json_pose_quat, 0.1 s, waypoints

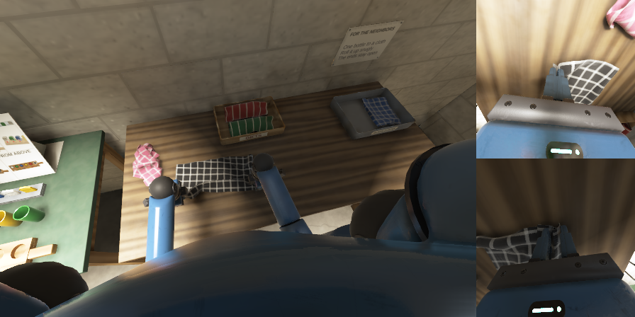R 377 -159 20, 0 0 -100, -100 -4 0, 21. L 376 181 59, 18 0 -98, 98 4 18, 3. Base. Camera 94 -13 836, 47 -9 -88, -19 -98 0
{"right": {"position": [0.377, -0.159, 0.020], "rotation": [0.001, -0.721, 0.693, -0.001], "gripper": 0.021}, "left": {"position": [0.376, 0.181, 0.059], "rotation": [0.063, 0.689, 0.719, 0.063], "gripper": 0.003}, "base": [0.000, 0.000, 0.000]}

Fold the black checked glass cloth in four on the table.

{"right": {"position": [0.375, -0.160, 0.019], "rotation": [-0.001, -0.721, 0.693, -0.002], "gripper": 0.008}, "left": {"gripper": 0.004}}
